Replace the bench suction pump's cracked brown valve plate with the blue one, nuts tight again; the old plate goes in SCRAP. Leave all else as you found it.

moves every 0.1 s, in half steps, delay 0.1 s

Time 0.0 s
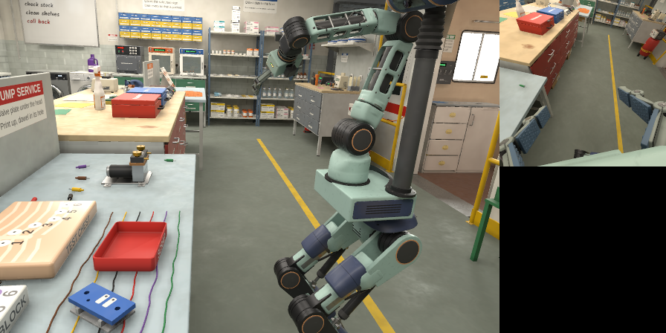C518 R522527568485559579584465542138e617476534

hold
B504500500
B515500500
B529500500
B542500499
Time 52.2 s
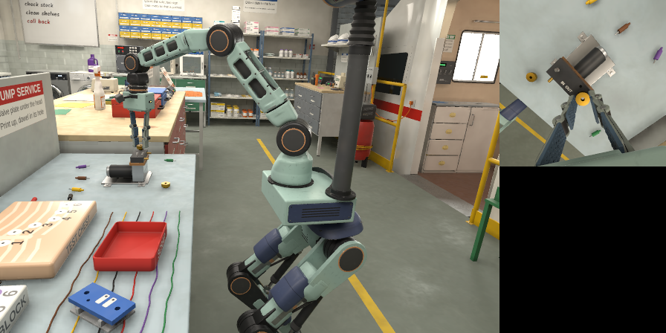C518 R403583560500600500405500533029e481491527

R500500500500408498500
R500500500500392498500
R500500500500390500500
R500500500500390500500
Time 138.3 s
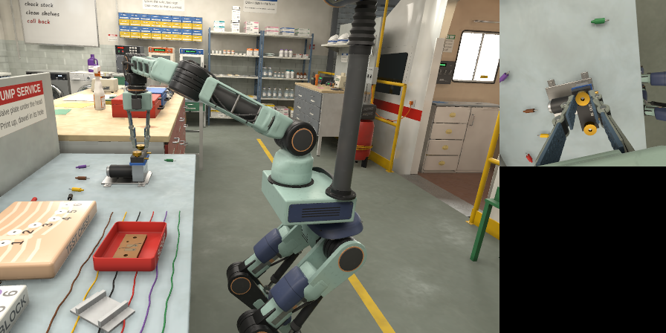C518 R402583562500600500600500506029e458521495

R499506496500616500500
R499506496500616500500
R499506496500616500500
R501506496500616500500e490526496
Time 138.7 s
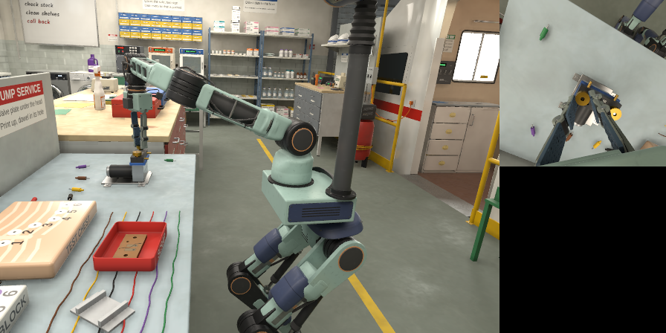C518 R402583562500600500569500428029e456526494

R501506496500616500500
R501506496500616500500
R501506496500606500511
R501506496500566500500
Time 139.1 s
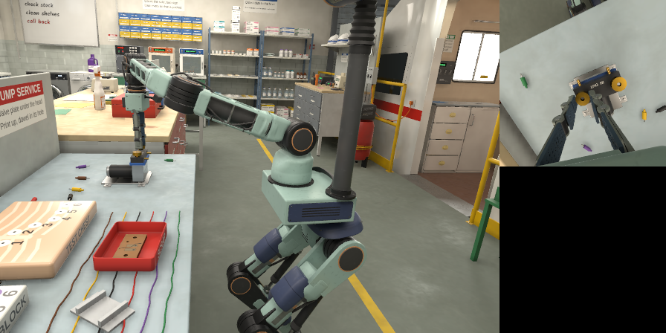C518 R402583562500600500488500401029e455530494

R500504498500524500500
hold
R500500500498492500500
R500498500498452500500e502498502
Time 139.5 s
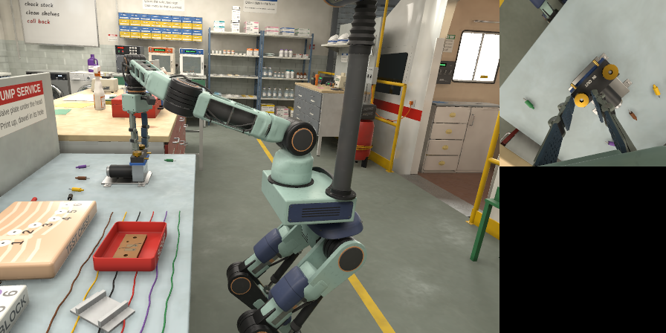C518 R402583561500600500460500408040e454532494

R502496500500408500500
R502496500500390500500
R500498500498386500500
R498500502500386500500e504486503
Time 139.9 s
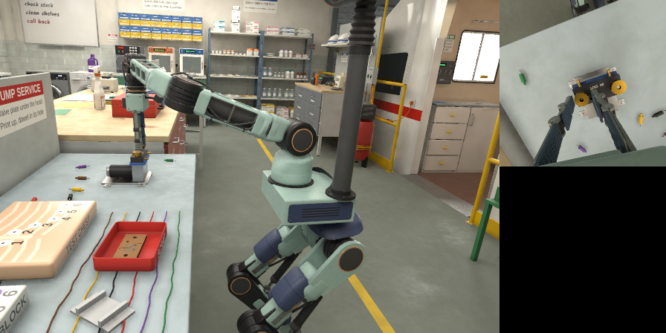C518 R402583561500600500516500401040e455529494

R500500500500384500500
R500500500500386498500
R500500500500384500500
R500500500500386500500
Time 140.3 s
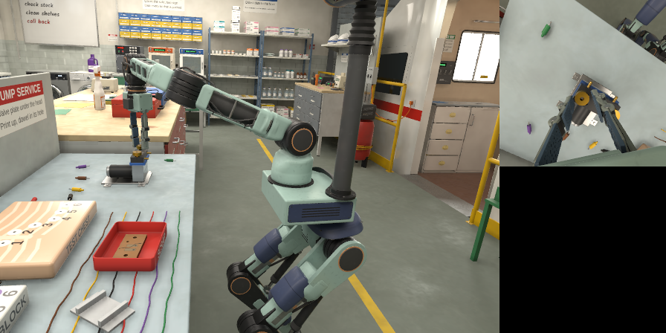C518 R402583561500600500586500449040e457525495

R500498500500384500500e508480503
R500498502500386500500
R500500500500386498500
R500500500500386500500
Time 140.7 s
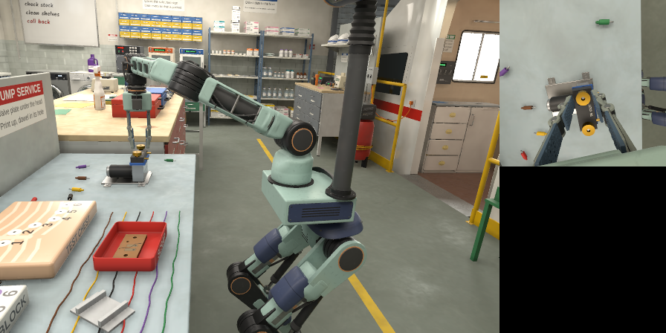C518 R402583561500600500594500533040e459520495

R500500500498386500500
R500498502500386500500e509480509
R500500500500386500500
R500500498500384500500
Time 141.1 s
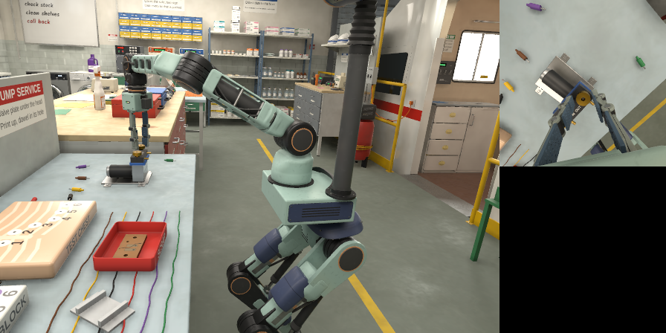C518 R402583561500600500536500593040e461515497

R500498500500384500500
R500500502500386500500
R500500502500386498500
R500498500500386498500
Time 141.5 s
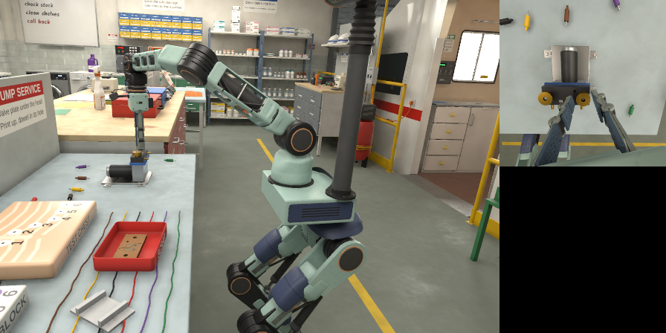C518 R402583561500600500451500587040e464509500

R500498500500384500500e512480516
R502500500498386500500
R500500502498396500484
R498500500500434500500
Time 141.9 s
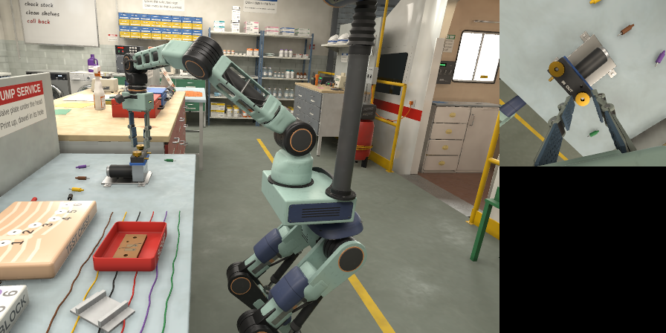C518 R402583561500600500402500518040e467504504

R500500500
hold
R498500500500500500500
hold
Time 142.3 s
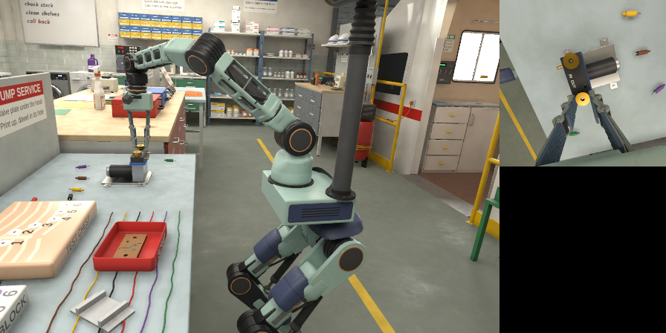C518 R402583561500600500401500489029e468503506

R498500500500500500495
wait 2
R498500498500548500500
R498500498500598500500
R498500498500614502500
